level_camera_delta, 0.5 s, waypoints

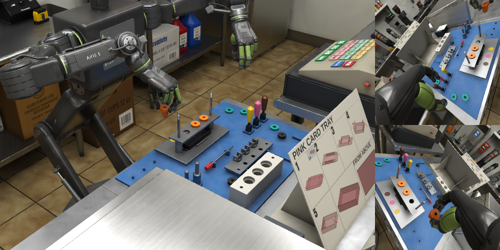R -64 695 1167, 0 100 1, 98 0 -20, 25, tips 16 26 124, 24 66 125, 6 65 125, -10 42 57, -22 42 51. L 186 688 1469, -1 100 0, -30 0 95, 55, tips 15 -12 125, 24 -82 125, 6 -82 125, -10 -40 66, -21 -39 60. Base. Camera 908, 0 55 84, 100 0 0

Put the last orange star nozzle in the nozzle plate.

R555505552501489499485t501508498i499496499m500496499r500499501l501499501 L500500501500500500501t500499500i500501500m500500500r500500500l501500499 B500500500
